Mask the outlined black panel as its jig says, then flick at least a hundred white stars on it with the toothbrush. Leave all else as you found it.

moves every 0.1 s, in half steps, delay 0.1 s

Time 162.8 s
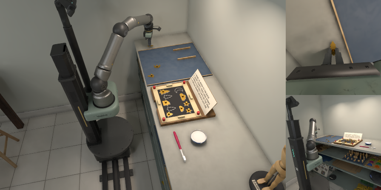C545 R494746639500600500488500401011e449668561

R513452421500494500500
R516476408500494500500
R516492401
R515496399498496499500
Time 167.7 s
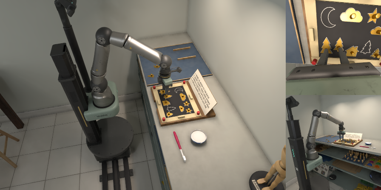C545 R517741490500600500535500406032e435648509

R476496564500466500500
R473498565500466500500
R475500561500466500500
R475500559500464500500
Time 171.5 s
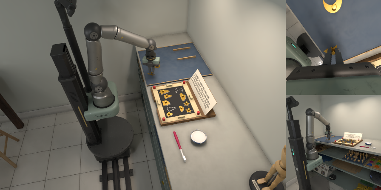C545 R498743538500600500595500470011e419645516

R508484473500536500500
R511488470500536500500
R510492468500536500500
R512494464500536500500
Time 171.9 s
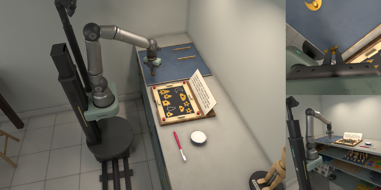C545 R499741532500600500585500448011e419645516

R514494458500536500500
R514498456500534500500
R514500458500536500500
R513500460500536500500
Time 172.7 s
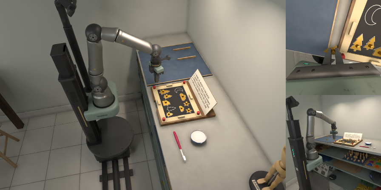C545 R506740513500600500541500409011e423645513

R513500460500536500500
R513500460498536499500
R513500460498536499500
R513500460500536500500
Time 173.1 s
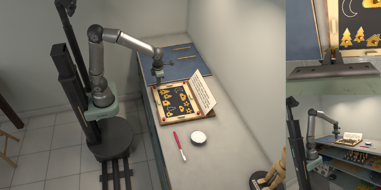C545 R509740504500600500514500401011e426646512

R513500460500536500500
R513500460500536500500
R513500460500536500500
R512500462500534500500
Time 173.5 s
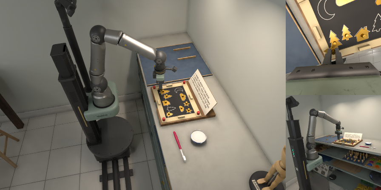C545 R511740496500600500489500401011e428646511

R513500460500534500500
R513500460500536500500
R513500460500536500500
R513500460500536500500
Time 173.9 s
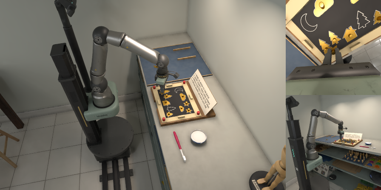C545 R514740487500600500462500407011e432647509

R513498460498536499500
R513500460498536499500
R514500458500536500500
R513500456500536500500
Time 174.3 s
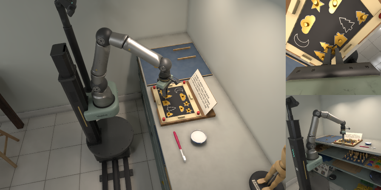C545 R517740478500600500438500422011e437649508

R515502454500536500500
R516504453501536498500
R515506454500534500500
R514506458500536500500
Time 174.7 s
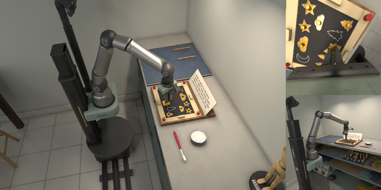C545 R520740466500600500417500445011e444652504

R513510466500536500500
R508510473498536499500
R508512479498534499500
R506514485500532500500
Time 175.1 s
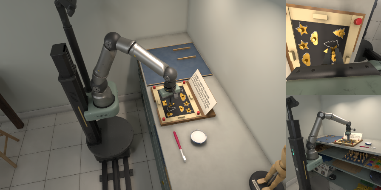C545 R523742460500600500406500467011e448654503

R504514491500526500500
R501512496500518500500
R501508498
R498504499500502500500
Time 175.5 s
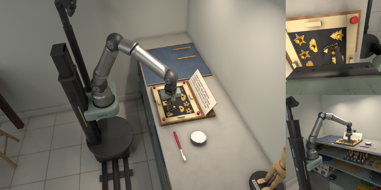C545 R523745459500600500401500484011e451655503

R498500499
hold
R500500500
R500508500
R502514501
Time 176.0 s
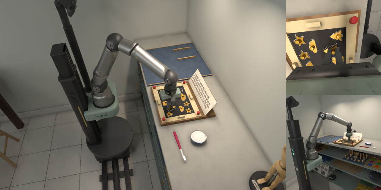C545 R523746459500600500401500484011e451655503

R500512500
R499504502
hold
hold
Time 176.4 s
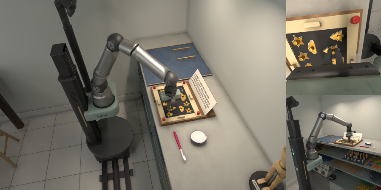C545 R523748459500600500401500484011e451656502

R500500500500500500521
hold
hold
hold
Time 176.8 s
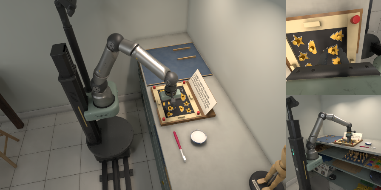C545 R523748459500600500401500484032e451656503

R498490506500502500500
R498472516
R493464540500504500500
R488470570500506500500
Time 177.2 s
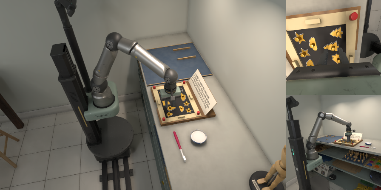C545 R523744461500600500401500486032e450655503

R486480593500506500500
R486492599500506500500
R485498601500506500500
R484500603502506501500
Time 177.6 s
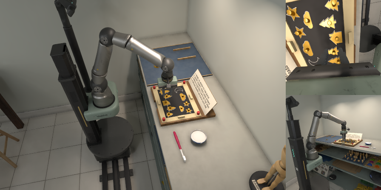C545 R520740482500600500400500490032e441650510

R484500603502506501500
R485500601500506500500
R485500601500506500500
R485500601500506500500
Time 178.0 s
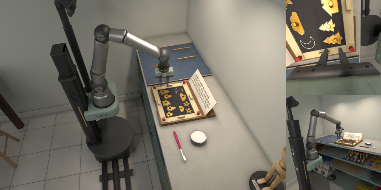C545 R516740508500600500400500496032e432647516

R485500601502506501500
R485498601502506501500
R485498601500506500500
R484500603500506500500
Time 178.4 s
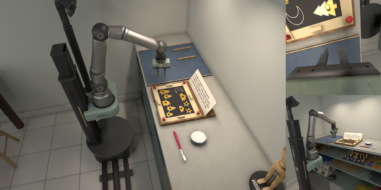C545 R512740531500600500400500501032e429647519

R484502603502506501500
R485500601502506501500
R486502599500506500500
R485508597500504500500
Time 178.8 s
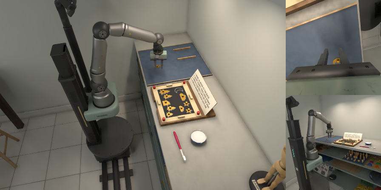C545 R509740551500600500400500505032e430647523

R487516580500504500500
R492524555501506498500
R495524530
R498512510
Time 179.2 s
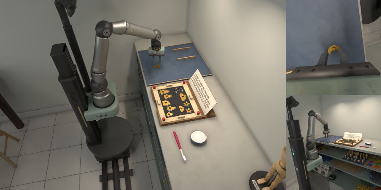C545 R507744566500600500400500509032e433649528

hold
hold
R500500500
R500506500
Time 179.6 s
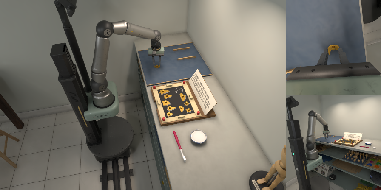C545 R507745567501600500400501509032e433649529

R501518498
R501526496
R501528496
R501520498
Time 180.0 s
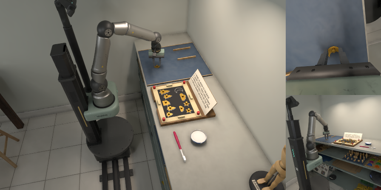C545 R507750566500600500400500509032e435650530

R500508500
hold
hold
R500500500500502500468
hold
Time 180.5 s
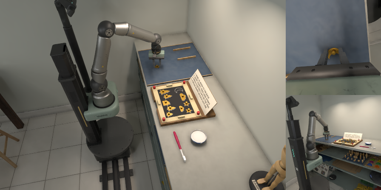C545 R507751566500600500400500509032e436650530

hold
hold
R500496500500498500500
R501482498500496500500
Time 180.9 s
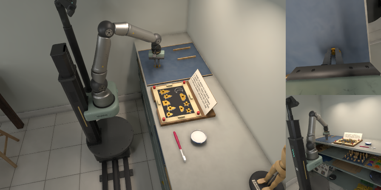C545 R507751566500600500400500509011e435650530

R504468495500492500500
R505468491500482500500
R504478489499470502500
R507484488499464502500
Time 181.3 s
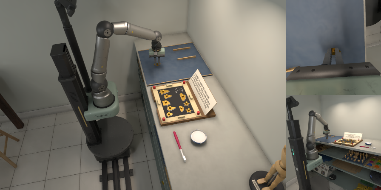C545 R508745565500600500400500498011e434649529

R508486486500464500500
R506486485500464500500
R508488484500464500500
R512490481500464500500
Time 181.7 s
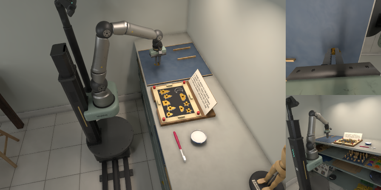C545 R509742562500600500405500470011e434649527

R510490478500464500500
R511492476500464500500
R514494475500464500500
R515496472500464500500
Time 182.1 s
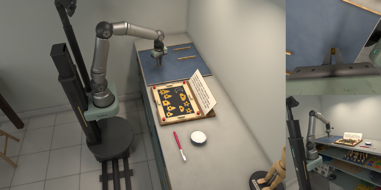C545 R512740557500600500417500445011e434648525

R513498471500464500500
R513500471500464500500
R516500470500464500500
R515500472500464500500
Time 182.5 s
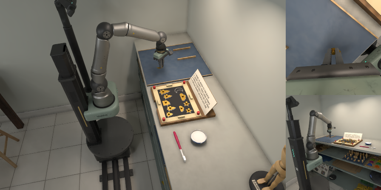C545 R515740550500600500436500424011e435649523

R515500472500464500500
R514500473500464500500
R513500473500464500500
R513500471500464500500
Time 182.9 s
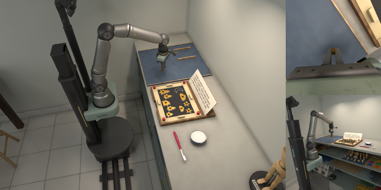C545 R518740544500600500459500409011e437649522

R515500472500464500500
R514500473500464500500
R513500473500464500500
R513500471500464500500
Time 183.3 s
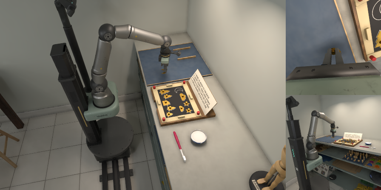C545 R522740538500600500487500401011e439649520

R515500472500464500500
R514500473500464500500
R513500473500464500500
R513500473500464500500
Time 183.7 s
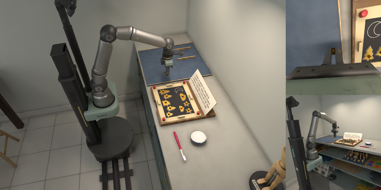C545 R525740531499600500515501401011e441650518

R515500472500464500500
R515500472501464498500
R513500473501464498500
R513500473498464499500
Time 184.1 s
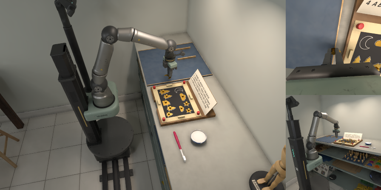C545 R528740525500600501542501409011e443651516

R515500472498464499500
R515500472500464500500
R513500471500464500500
R517500468500464500500e512506479
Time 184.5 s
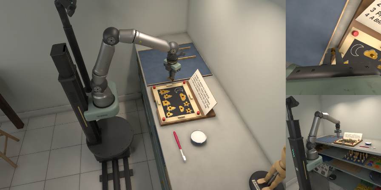C545 R531740519500600500566500425011e445652514

R517500466500464500500
R518502464500464500500
R517502468500464500500
R514504469500464500500
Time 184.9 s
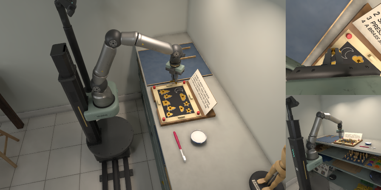C545 R535740511500600500584500446011e448653509

R515506472500464500500
R514506475500464500500
R510508478500464500500
R509508482501464498500
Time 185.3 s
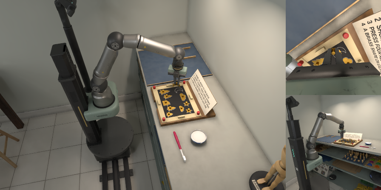C545 R538741504499600500597501475011e452656505

R508510486501464498500
R505510487498466499500
R504512491500468500500
R502512494500474500500
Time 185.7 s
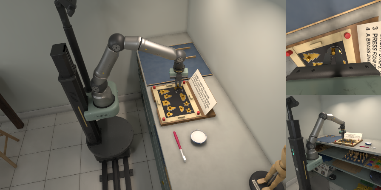C545 R539744502500600500600500502011e453657503

R501512496500482500500
R502506501500490500500
R500502500
hold
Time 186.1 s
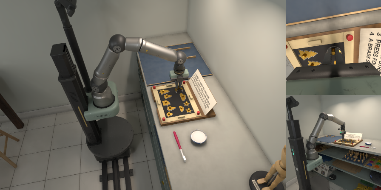C545 R539746501500600500599500511011e454657502

hold
R503508499
R503514499500502500500
R500510500
hold
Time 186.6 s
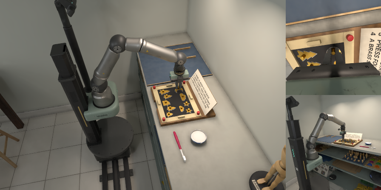C545 R540747501500600500599500510011e455658502

hold
R500500500500500500521
hold
hold
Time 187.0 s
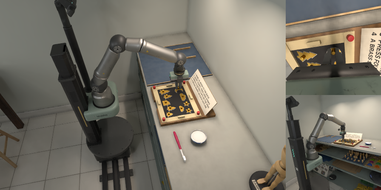C545 R540747501500600500599500510032e455658502

hold
R501498498
R499480491
R498464478498500499500
R495462447496498499500
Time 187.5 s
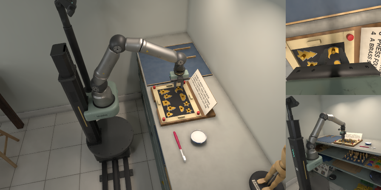C545 R540746500500600500599500510032e454657502

R490472419496496500500
R488484403496496500500
R488494401
R487500399496498499500
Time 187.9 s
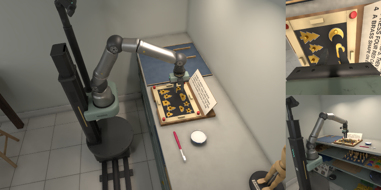C545 R538739484500600497599500512032e451656498

R488500397494496498500
R488500397494496500500
R490500398496498500500
R489500400496498499500
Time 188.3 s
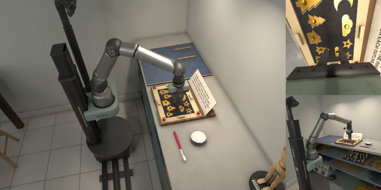C545 R535739461501600494599500515032e451657491

R487500399494496500500
R487500399494496500500
R488500397496498499500
R488500397496498499500
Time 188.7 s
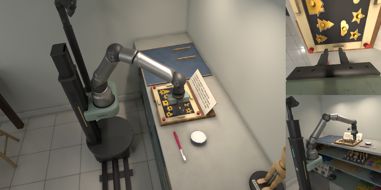C545 R532739439501600490599500517032e452661483

R489502400496498499500
R488508401494498500500
R490514408494496500500
R493522433496496499500
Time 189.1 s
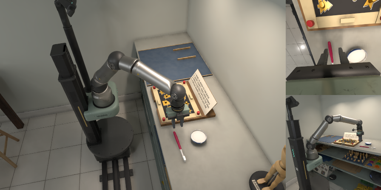C545 R529740413502599487598500519032e455669471

R495526457496498499500
R498516482
R500506496
R500500500
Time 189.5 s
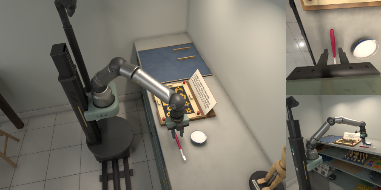C545 R528744405503599485598500521032e456671468

hold
R500502500
R501516503
R500530504
R499532504
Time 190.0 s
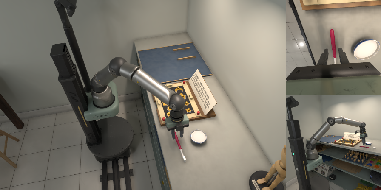C545 R528747405503599485598500521032e456671468

R499530504
R499526502
R500522500
R500512500
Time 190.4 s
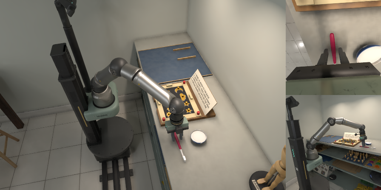C545 R528753406503599485598500521032e457672468

R500504500
hold
hold
R500504500500500500468
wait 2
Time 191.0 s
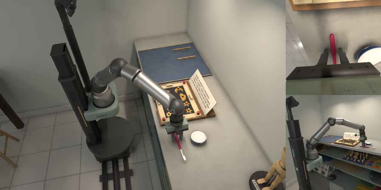C545 R528754406503599485598500521014e457672468

hold
R501492503
R505470504503502499500
R512456507507508494500
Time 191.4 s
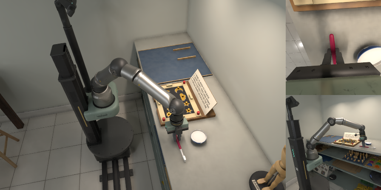C545 R528752406503599485598500520014e457672468

R521460508513516488500
R527466508518522486500
R529468507523524485500
R530466505523526483500
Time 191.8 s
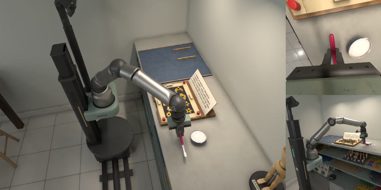C545 R533744408511599495599490506014e456672466

R527466502522526483500
R528466504522524483500
R527466502522524483500
R526468499522526483500
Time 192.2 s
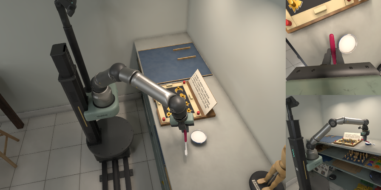C545 R540735409526596510595476481014e456676461

R527468497522526483500
R525468497521524484500
R525468497521524484500
R523468496522526483500
